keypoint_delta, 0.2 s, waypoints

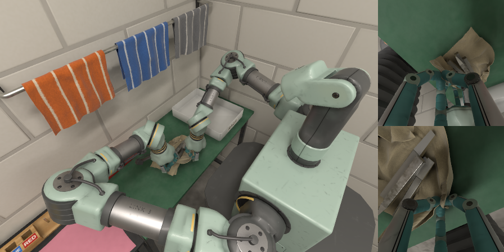R -4 792 571, -11 99 4, 95 12 -29, 2, tips 0 -9 143, 8 4 143, -8 4 143. L -103 711 469, 13 98 16, -78 0 62, 0, tips 0 9 143, 5 -3 142, -5 -4 142. Base. Camera 1625, -2 72 70, 100 3 0

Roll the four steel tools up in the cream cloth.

R500492504479497506527502490t500523484i471484474m530484474 L503495506477501514519501481t500477484i473516475m526516475 B500500500
